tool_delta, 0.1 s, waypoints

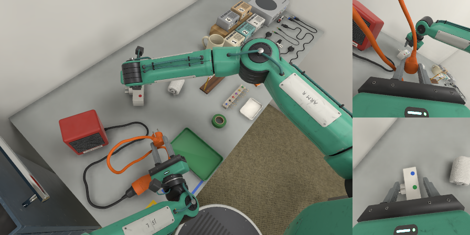R -93 679 543, -4 83 55, 100 0 7, 66. L 8 616 238, -34 9 94, 80 -49 34, 36. Camera 764, 9 87 48, 99 -10 0

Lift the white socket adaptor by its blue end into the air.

R500501518 L500500500500500499490
